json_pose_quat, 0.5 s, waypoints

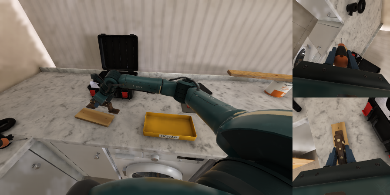R 602 -11 130, 41 44 -80, 72 -69 -1, 25. L 421 272 247, 64 0 -77, 76 -10 64, 32. Base. Head -28 39. Camera 105 -40 521, 68 -36 -64, -47 -88 0
{"right": {"position": [0.602, -0.011, 0.130], "rotation": [0.128, -0.872, -0.373, -0.290], "gripper": 0.025}, "left": {"position": [0.421, 0.272, 0.247], "rotation": [0.231, 0.696, 0.631, 0.253], "gripper": 0.032}, "base": [0.000, 0.000, 0.000], "head": [-0.490, 0.689]}

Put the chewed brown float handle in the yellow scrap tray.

{"right": {"position": [0.484, -0.160, 0.129], "rotation": [0.140, -0.854, -0.414, -0.283], "gripper": 0.000}, "left": {"position": [0.420, 0.272, 0.248], "rotation": [0.231, 0.696, 0.631, 0.254], "gripper": 0.000}}
